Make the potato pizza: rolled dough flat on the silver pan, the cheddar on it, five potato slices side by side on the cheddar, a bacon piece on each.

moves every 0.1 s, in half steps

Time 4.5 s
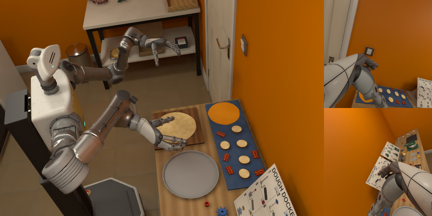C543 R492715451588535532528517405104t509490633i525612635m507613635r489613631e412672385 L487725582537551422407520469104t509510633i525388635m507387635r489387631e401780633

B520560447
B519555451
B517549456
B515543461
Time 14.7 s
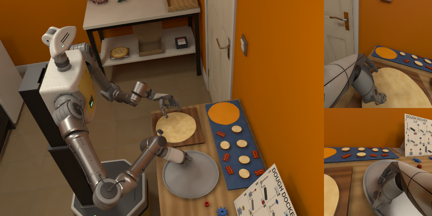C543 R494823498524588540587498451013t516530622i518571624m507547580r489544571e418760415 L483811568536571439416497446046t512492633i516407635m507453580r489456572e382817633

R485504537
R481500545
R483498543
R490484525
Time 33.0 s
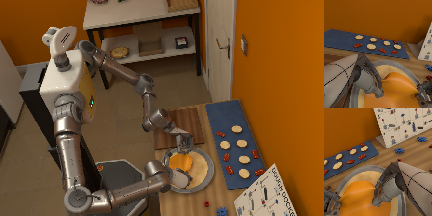C543 R497814466513572568577535447000t517534622i521550622m507549568r489547560e395749402 L500813495506574433409476466000t517465622i521449622m507451568r489453560e444784604

R542536495490500495500t501517494 L546534499508502499500t502482494
R532524498t501517494 L534524500506500500500t502482493
R516510499t501517494 L516512503504500500500t502482493
R504500500498502498500t501517494 L504502504502500500500t502482493
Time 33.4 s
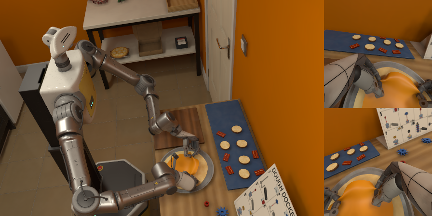C543 R503819465514574565578532446000t517534622i521550622m507549568r489547560e400755405 L506818495505577436409477465000t517465622i521449622m507451568r489453560e446781600

Rt501517494 Lt502482493
Rt501517494 Lt502482493
Rt501517494 Lt502482493
Rt501517494 Lt502482493
R498498502t501517494 L500498504t502482493
Rt501517494 Lt502482493
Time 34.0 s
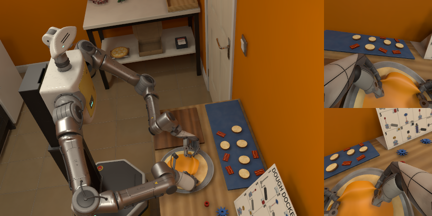C543 R503819465515575565578531446000t517534622i521550622m507549568r489547560e400755405 L506818495505577436409477465000t517465622i521449622m507451568r489453560e446781600

Rt501517494 Lt502482493
R498496502t501517494 Lt502482493
Rt501517494 Lt502482493
Rt501517494 Lt502482493
R498496502t501515496i502490493m500500502r500499501 Lt501485495i502511492m500500502r500501501
R498494502t501507498i500503498r500498505 L498494502t501493498i500498498r500502505
R502494500494500494500t500499500i498516501m500499506r500497508 L502494504504500496500t500501500i498485501m500501506r500504508
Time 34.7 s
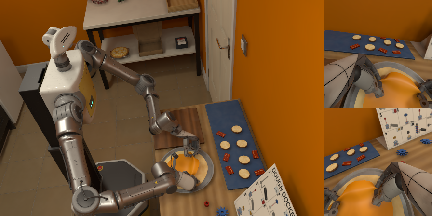C543 R503818465515575565578531445000t517535622i521552622m507548569r489545562e400755405 L506818495505577436409477465000t517464622i521448622m507452569r489454562e446781601

R504494498485500489500t499497500i497517502m499499510r500499506 L504494506509500489500t499504500i497483501m500501510r500501506
R508494495477498480500i497515502r500499506 L508496505517500481500i497485502r500501506
R510494495468498472500i499506501m500500505 L513496507522500474500i499494501m499500505
R512498495466500472500i500501500m500500502 L514496505522502472500t500501500
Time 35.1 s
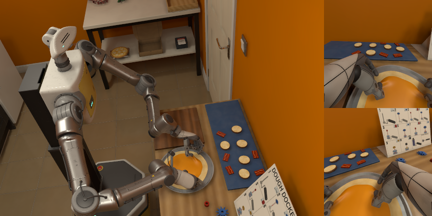C543 R505818463527582550582508443010t517532622i518571624m507547579r489543571e399755405 L510818497517583447407495464010t517468622i518430624m507453579r489457571e447779599

R510500495468500474500r500500501 L512498505518502477500i500501500m500500501e509484483
R506510498479500481500i500499500 L506510504513500485500
R502522500 L502522504
R498522502 L498522502
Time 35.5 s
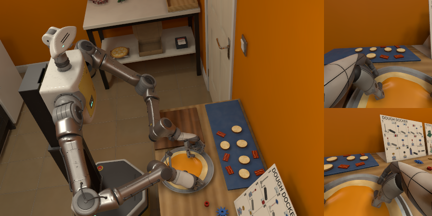C543 R507821462535585540582493443010t517532622i518570624m507547580r489543571e398761407 L512821497524585453407507464010t517468622i518430624m507453580r489457571e447778596

R498510502 L498510502500500498500
hold
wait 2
Rt500500501
R498492502 L498492502t500500501
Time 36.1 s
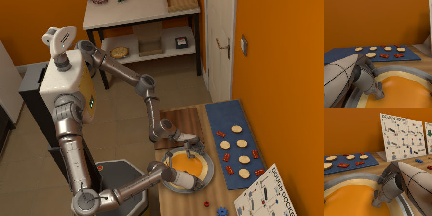C543 R507822462535585540582493443010t517532622i518570624m507547580r489543571e398762407 L512822497525585453407507464010t517468622i518430624m507453580r489457571e447779596

R496470502 L498470502
R498446502t500496500i500502500 L496446504t500503501i500498500e516478505
R498426506498500500500t499495500i499504500 L497426512t499505500i499496500e523472514
R499426514 L496422530498502500500e522476535
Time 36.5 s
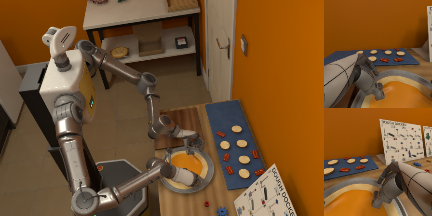C543 R507813462535585540582493443014t516530623i518572624m507547580r489543571e399757405 L511812498525585453407507464013t516470623i518428624m507453580r489457571e449776598

R500444530496498504500t500498500 L493438569494502500500i500498500e511492573
R501468542492498507500 L489458605490504499500e500506612
R502484554491496509500 L487474627488504499500e487512635
R502492556491496509500 L485480635486504499500e476510642
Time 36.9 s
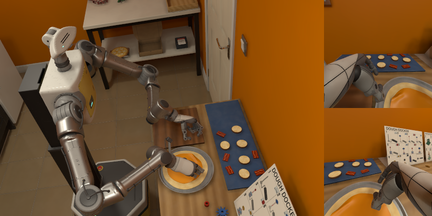C543 R508805469531588537583494444017t516528623i517574624m507547580r489543571e405755407 L510803516524581447406506466017t516473623i518426624m507453580r489457571e450776619

R502492556493496509500 L485484635488506501500e464506643
R502494554493498509500 L485484635488506501500e456498641
R502494554491498509500 L486484637488506499500e448490640
R502494556491496509500 L486482637486504499500e437484637
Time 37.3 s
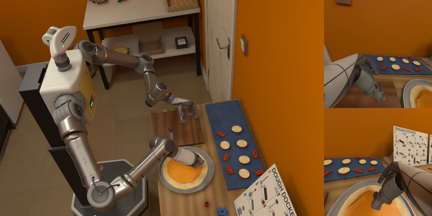C543 R508805480525591532584496446017t516528623i517574624m507547580r489543571e415758412 L507799543523576440405504469017t516473623i518426624m507453580r489457571e441776648

R502494556491496509500 L486484637486504499500e429476631
R502494556493498509500 L486482637488506499500e423466626
R502494556493498509500 L483482635488506499500e416458618
R502494554493498509500 L483482632488504499500e415452608
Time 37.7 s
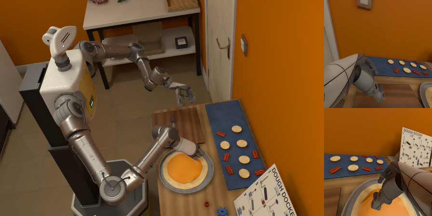C543 R509804491519594528585498448017t516528623i517574624m507547580r489543571e425761420 L505795571521571432404502472017t516473623i518426624m507453580r489457571e426770674

R502494550493498509500 L487484623488504499500e418450592
R501496542492498507500 L489486607490504499500e429450573
R500496532494498504500 L492488581492504501500
R499498520496498504500 L492492553494502500500
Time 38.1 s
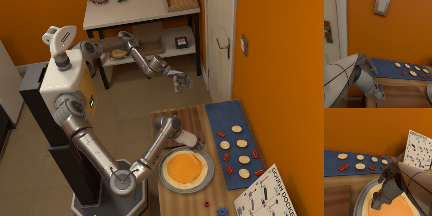C543 R509803500514596523586500449017t516528623i517574624m507547580r489543571e433763427 L503792592520566427403500474017t516473623i518426624m507453580r489457571e411760690

R499498508 L496496524
R498498502
hold
hold
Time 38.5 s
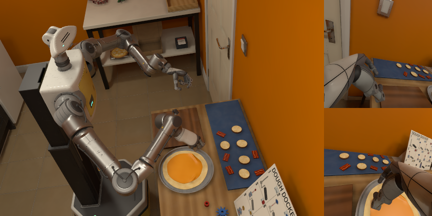C543 R509803501512597522586501450017t516528623i517574624m507547580r489543571e434762428 L503792596519564426403500474017t516473623i518426624m507453580r489457571e408758692

hold
hold
L496498498
R498500498
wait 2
